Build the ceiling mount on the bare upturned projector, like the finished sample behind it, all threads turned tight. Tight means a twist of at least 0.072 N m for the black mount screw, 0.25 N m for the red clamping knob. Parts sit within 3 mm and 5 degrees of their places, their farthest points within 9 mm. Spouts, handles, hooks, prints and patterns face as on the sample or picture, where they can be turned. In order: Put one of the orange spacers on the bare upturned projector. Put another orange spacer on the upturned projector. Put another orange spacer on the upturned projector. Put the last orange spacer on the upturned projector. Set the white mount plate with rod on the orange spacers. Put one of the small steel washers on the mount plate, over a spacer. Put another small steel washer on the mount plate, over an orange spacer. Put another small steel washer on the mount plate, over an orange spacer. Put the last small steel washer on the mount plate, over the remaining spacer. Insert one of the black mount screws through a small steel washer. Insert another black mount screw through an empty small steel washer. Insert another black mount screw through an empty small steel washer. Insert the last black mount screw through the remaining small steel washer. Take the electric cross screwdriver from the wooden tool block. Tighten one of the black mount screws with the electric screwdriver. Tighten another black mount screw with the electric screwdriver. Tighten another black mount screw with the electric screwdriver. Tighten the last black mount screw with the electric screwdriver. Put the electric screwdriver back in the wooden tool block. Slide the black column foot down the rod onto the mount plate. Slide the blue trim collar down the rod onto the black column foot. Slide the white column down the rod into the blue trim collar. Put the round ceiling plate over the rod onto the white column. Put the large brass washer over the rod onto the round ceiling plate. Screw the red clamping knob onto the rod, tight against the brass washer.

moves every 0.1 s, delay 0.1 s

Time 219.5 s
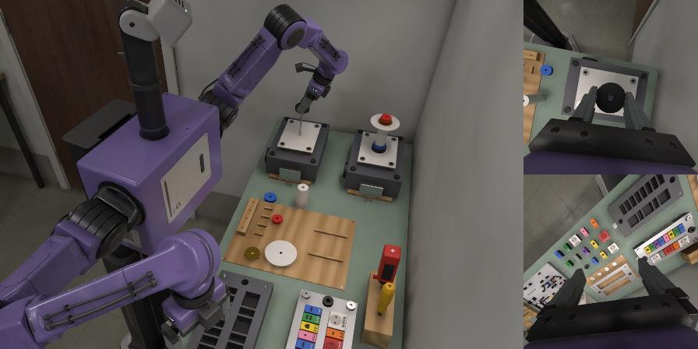C542 R471681350500600500568500574094e393652333 L533715587460591512527500596048e512615528

hold
hold
L500510500
L500521500
L500533500
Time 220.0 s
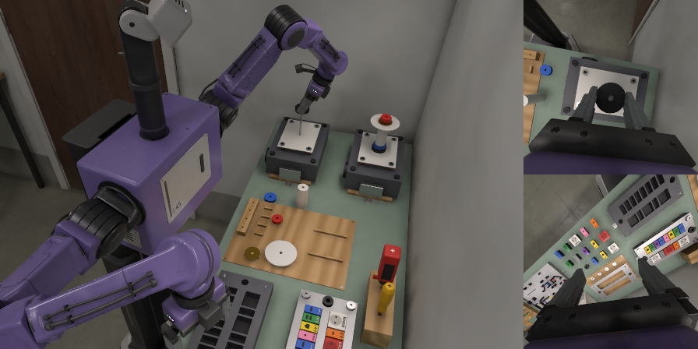C542 R471681350500600500568500574094e393652333 L533715587460591512527500596048e512615529

L500539500
L500542500
L500543500
L500541500
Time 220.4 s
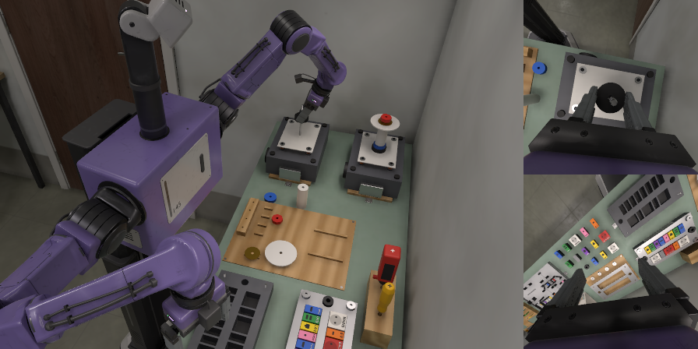C542 R471681350500600500568500574094e393652333 L533726587459591512527500596048e516620532

L500539500
L500531500
L500523500
L500515500
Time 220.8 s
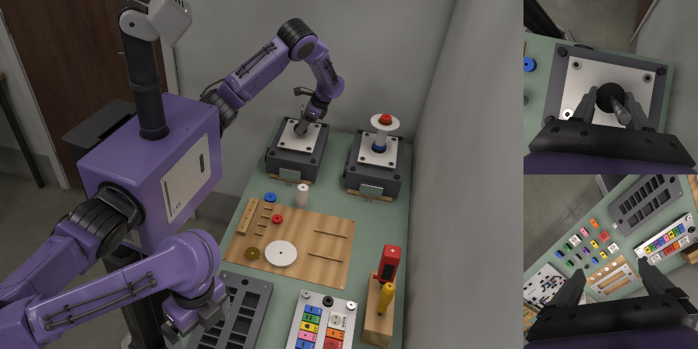C542 R471681350500600500568500574094e393652333 L533738587459591512527500596048e521627535

L500511500
hold
hold
hold
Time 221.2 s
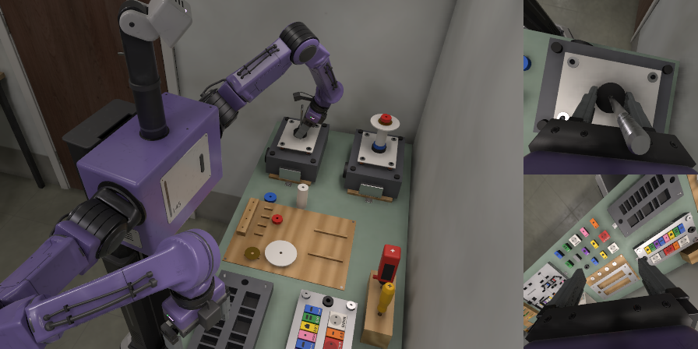C542 R471681350500600500568500574094e393652333 L533742587460591512527500596048e522630536

hold
L500501500500500500515
hold
hold
hold
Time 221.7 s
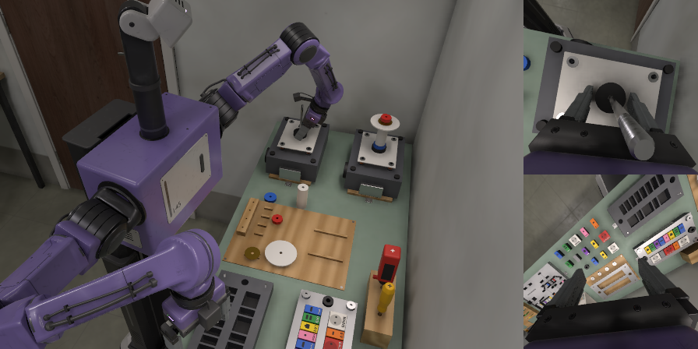C542 R471681350500600500568500574094e393652333 L533743587460591512527500596063e522630536

L502494499
L506485498
L511474497
L515465496500499500500
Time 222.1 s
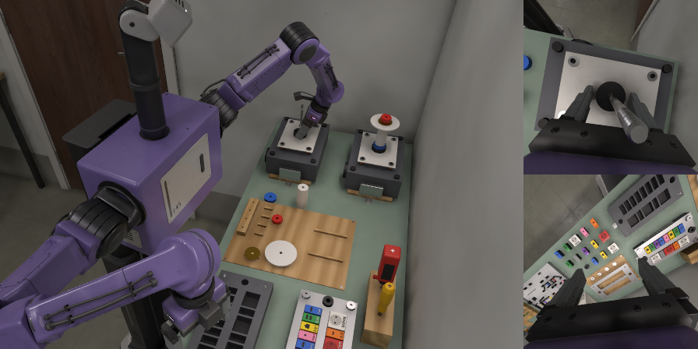C542 R471681350500600500568500574094e393652333 L534741587460591512527500596063e522629536

L519464489500495500500
L526471478500488500500
L527484466500481500500
L523495456500476501500
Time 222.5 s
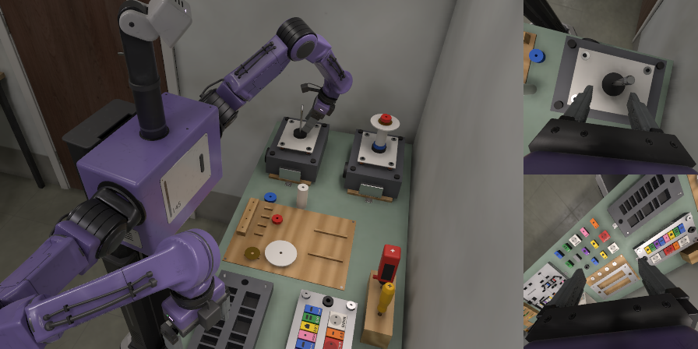C542 R471681350500600500568500574094e393652333 L540731583459591509521499598063e520625532

L515503451499474501500
L507506450499473500500
L501507450499473500500
L498507452500473500500
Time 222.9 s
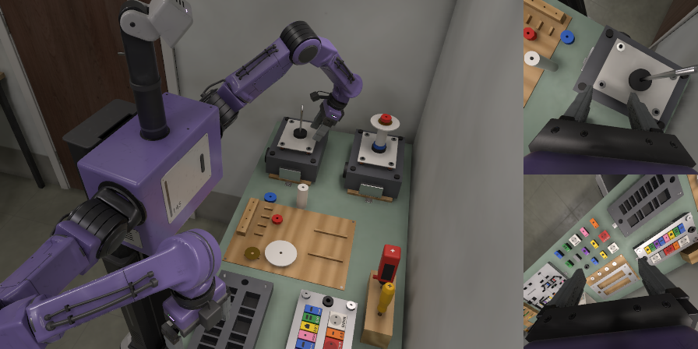C542 R471681350500600500568500574094e393652333 L545731568458591498494499600063e522625528

L497507453500473500496
L497507454500473500500
L496507454499473500500
L495507454499473500500
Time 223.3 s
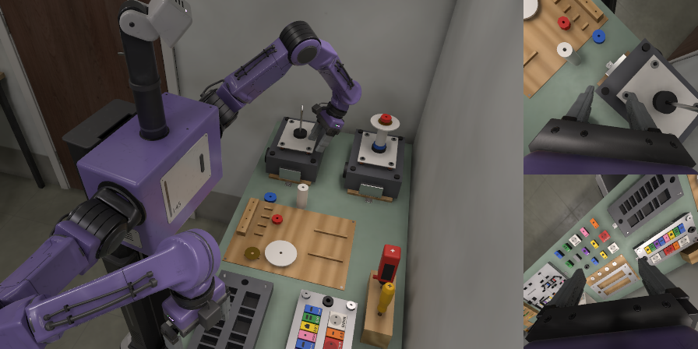C542 R471681350500600500568500574094e393652333 L544733554460591487467499594059e522624524

L495507454499473500500
L495507454499473500500
L495507453499473500500e495492486
L494507452500473500500
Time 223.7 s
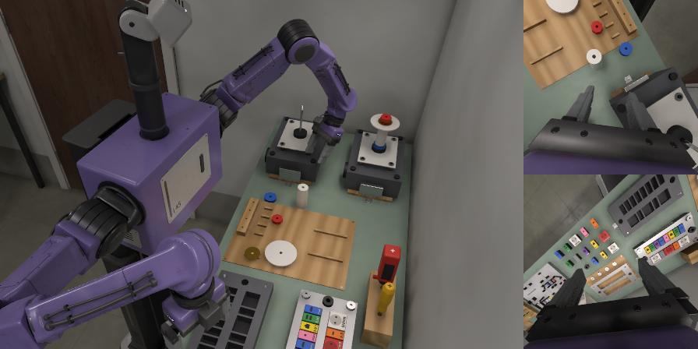C542 R471681350500600500568500574094e393652333 L543736540466591476441500581059e520621520

L493507450500473500500
L493508449500473500500
L493507451499476500500
L494507457499480500500
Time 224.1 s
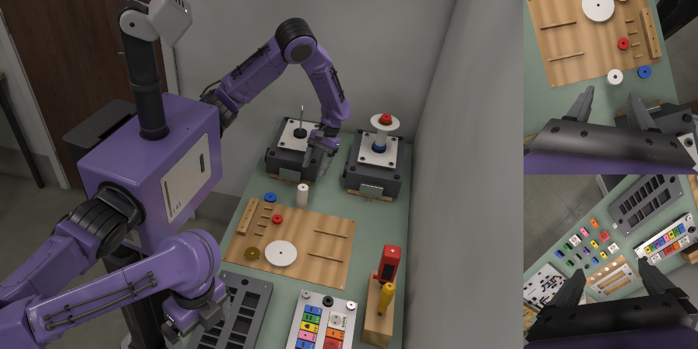C542 R471681350500600500568500574094e393652333 L541738525474591467421500561059e518618516

L495505468499486500500
L497503480500491500500
hold
hold
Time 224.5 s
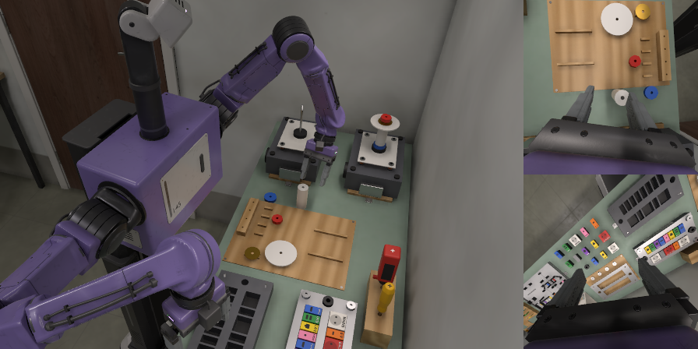C542 R471681350500600500568500574094e393652333 L539740515479591463413500548059e516616513

hold
hold
B499500500
B492500499
B478500497
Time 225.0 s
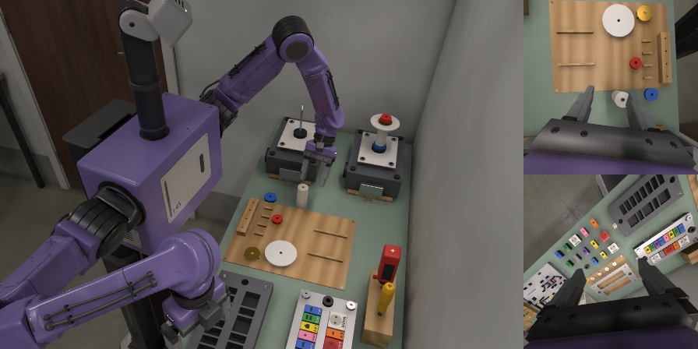C542 R471681350500600500568500574094e393652333 L539740515480591463412500548059e516616513

B462500491
B449501484
B442502482
B440502483
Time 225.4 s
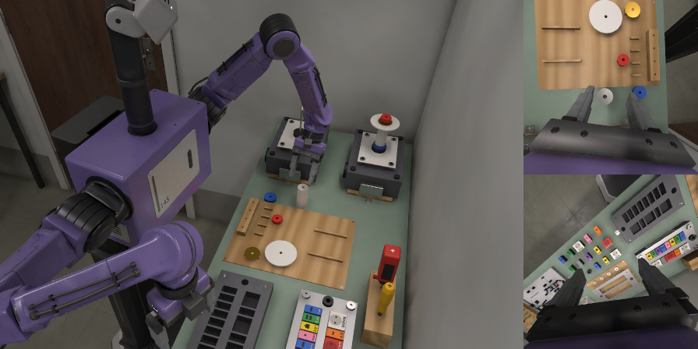C542 R460681356500600500567500574094e381652339 L528740521479591463412499547059e504616519

B445502485
B454502488
B468502491
B484502495
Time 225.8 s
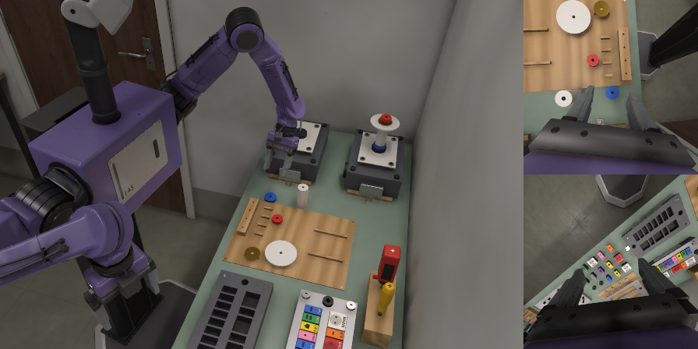C542 R434681365501600500570500572094e356652350 L507739527479591464414500550059e485616526

hold
hold
hold
L500500501
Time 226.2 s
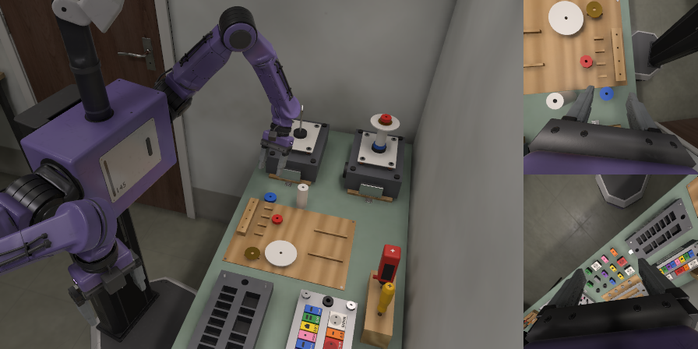C542 R430681365500600500571500571094e351652352 L505740527478591464414500551059e482616527

hold
hold
hold
hold
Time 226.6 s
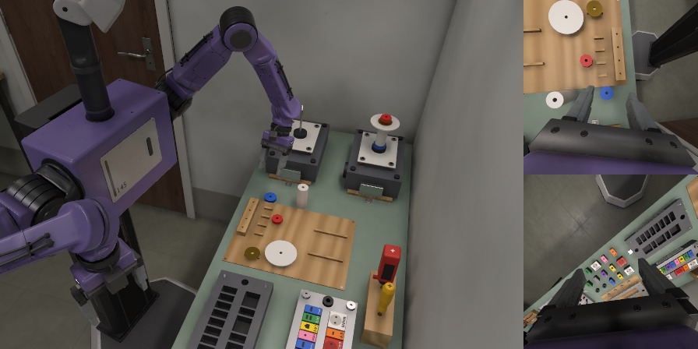C542 R430681366500600500570500571094e352652352 L505739528478591464414500551059e482616527

hold
hold
hold
L500511500 B500500500
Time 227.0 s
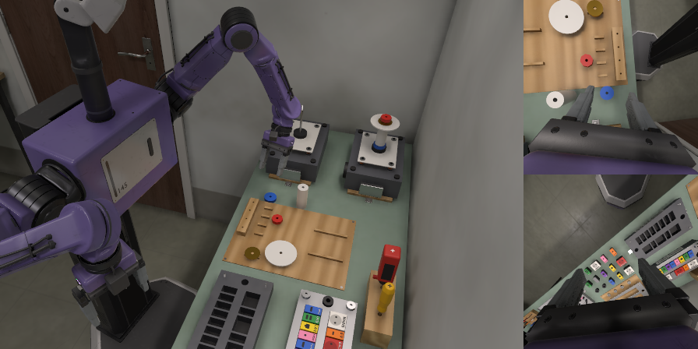C542 R431681366500600500570500571094e352652352 L505740528478591464414500551059e482616527

L501524500
L502540500
L502550501
L501549501
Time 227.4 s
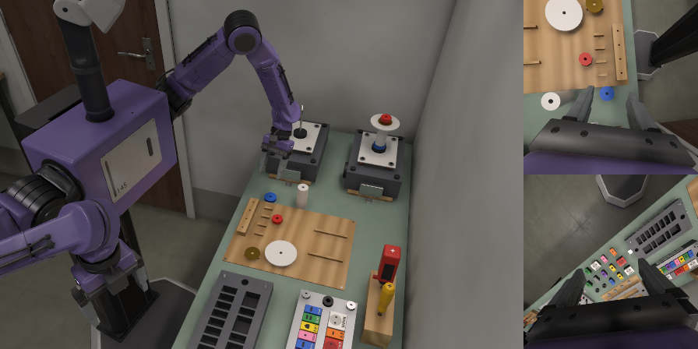C542 R431681366500600500570500571094e352652352 L505745528478591464414500551059e485620529

L501541501
L500526501
hold
L500505500
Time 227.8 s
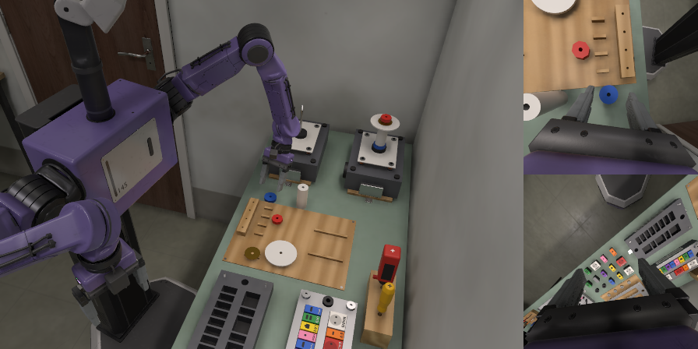C542 R431681366500600500570500571094e352652352 L505758528478590464414499551059e493630533

hold
hold
hold
hold
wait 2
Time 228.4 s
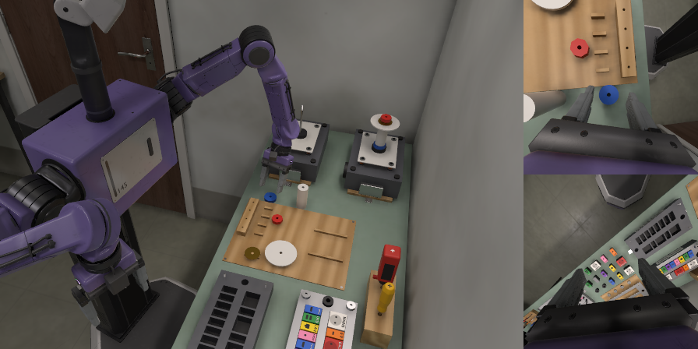C542 R431681366500600500570500571094e352652352 L505760528478591464414500551059e493631533

L500509500500501500500
L500518499
L500526499e512522504
L500528500e512524504
L501524500e510521504
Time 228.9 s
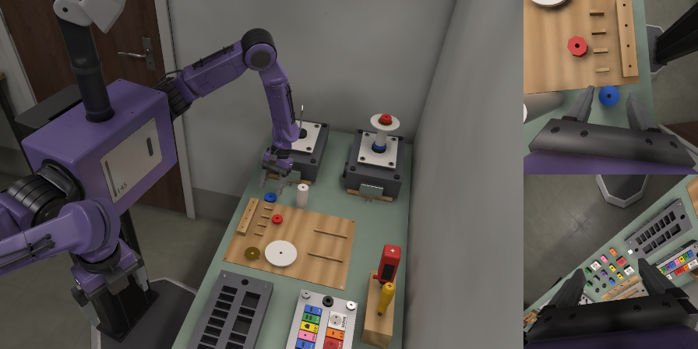C542 R431681366500600500570500571094e352652352 L505764528478591464414500552059e495634534

L500519500e507516504
Le504510503
hold
L500502500
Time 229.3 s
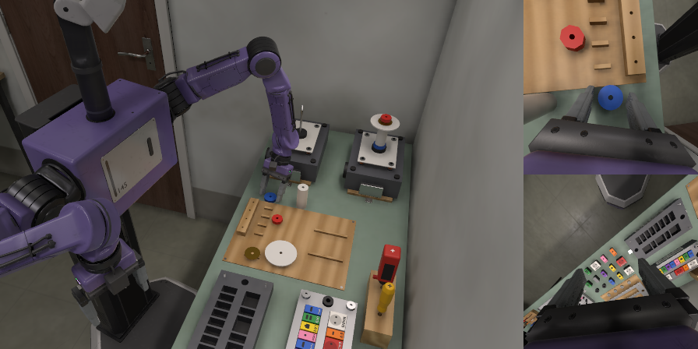C542 R431681366500600500570500571094e352652352 L505770528478591464414499552059e498640535

hold
hold
L500500500500500500460
L500500500500500500460
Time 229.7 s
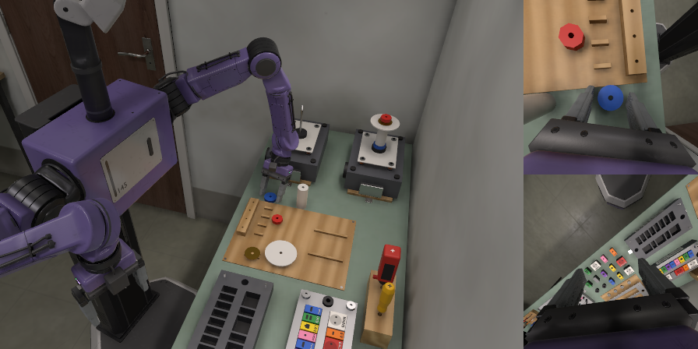C542 R431681366500600500570500571094e352652352 L506771528478591464414500552059e498640535

L500500500500500500460
L500500500500500500490
L500500500500500500490
L500500500500500500490
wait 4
L500488501500502500500
L500475502500504500500
L501456506500510500500e484466485
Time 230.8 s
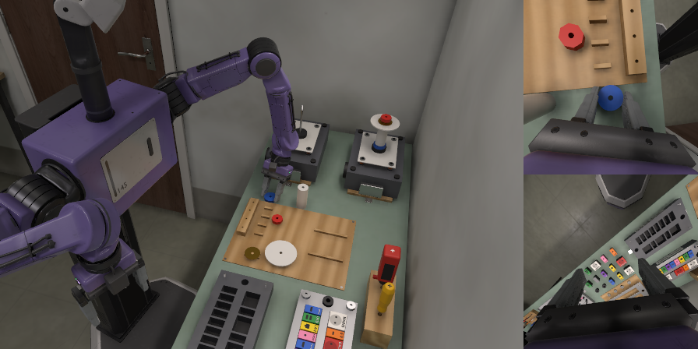C542 R431681366500600500570500571094e352652352 L506770528478591464415500552043e498640535

L501443512500516500500e478459481
L503436521500521500500e475459481
L505436528500524500500e475463485
L507439535500526501500e478470490
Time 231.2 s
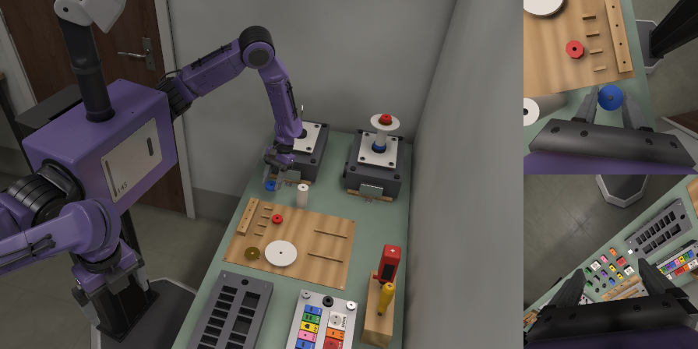C542 R431681366500600500570500571094e352652352 L506756530474591467422500563043e492629531

L509444540500527501500e481476495
L510448543500527501500e484482499
L510452545500527501500
L511455546501526501500
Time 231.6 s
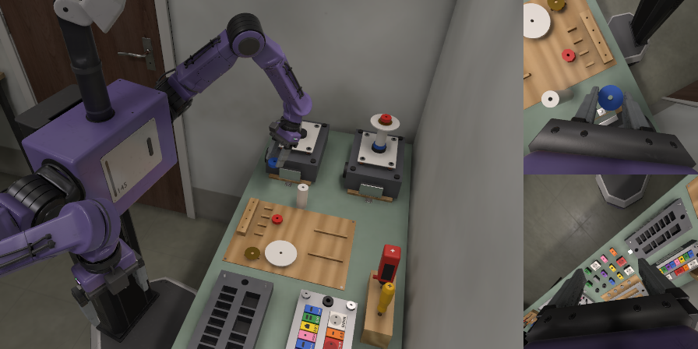C542 R431681366500600500570500571094e352652352 L509738541466591475442501581043e486620528

L511457547501526500500
L512459548501526500500
L513460549500527500500
L515460550500527501500
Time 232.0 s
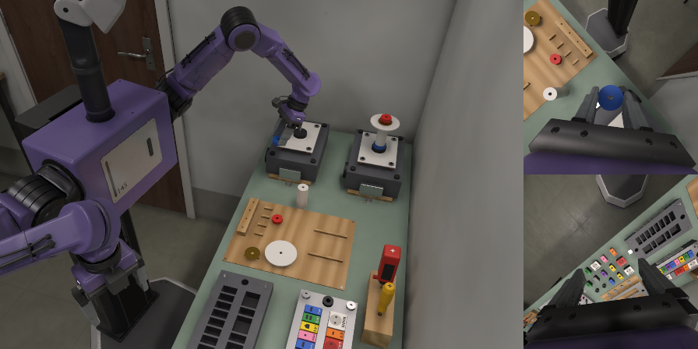C542 R431681366500600500570500571094e352652352 L512725555461591486466500594043e482617531

L517460551500527501500
L519460552501526500500
L524461552501526500500
L533468549501525500500
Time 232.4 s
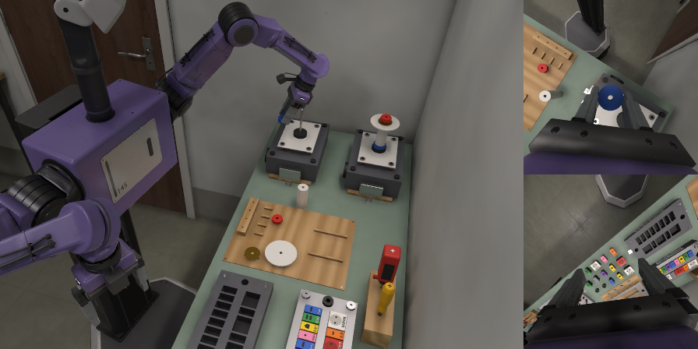C542 R431681366500600500570500571094e352652352 L517713570458591497494501600043e481616535

L542477543501524500500
L540494532501521500500
L532509520501516500500
L519513510
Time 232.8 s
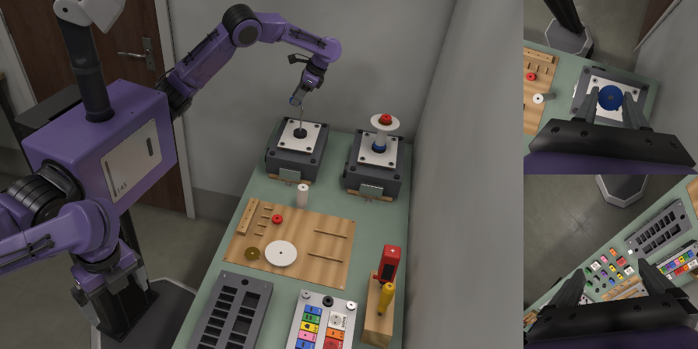C542 R430681366500600500570500571094e352652352 L528704584458591508519500598043e484621542

L510510503500505499500
hold
hold
L500501500
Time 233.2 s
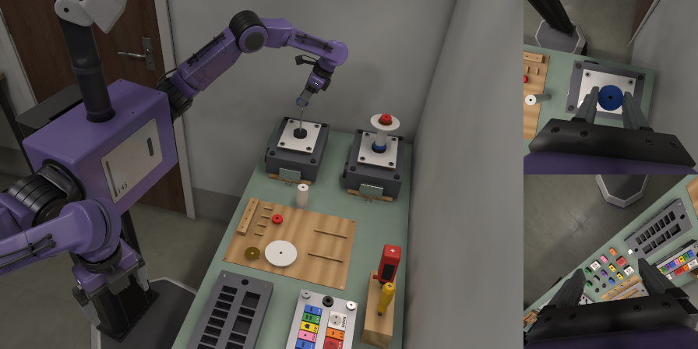C542 R431681366500600500570500571094e352652352 L533707587460591512528500596043e487625543

hold
hold
hold
hold
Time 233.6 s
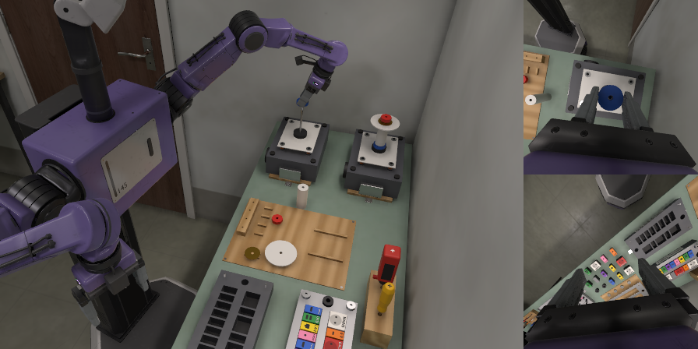C542 R431681366500600500570500571094e352652352 L533708587460591512528500596043e487625543

L500503500
L501507501
L501512501
L501515501
L501516500
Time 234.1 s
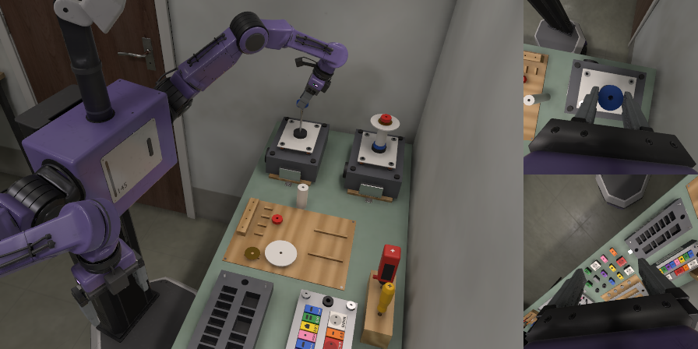C542 R431681366500600500570500571094e352652352 L533710587460591512528500596043e488626544

L500514500
L500511500
L500509500
hold
